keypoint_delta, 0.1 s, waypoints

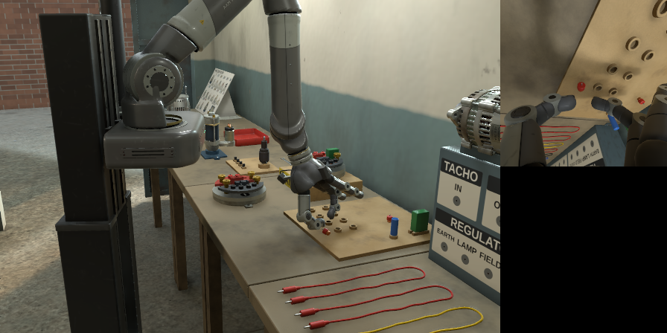R 198 502 1156, 38 92 -8, 67 -22 71, 24, tips 0 -24 158, 30 124 157, 0 23 160, -30 125 157. Base. Camera 1353, 0 29 96, 100 1 0

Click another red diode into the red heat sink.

R491516513512492481518490487t500500500i500500500m500501500r500500500 B500500500
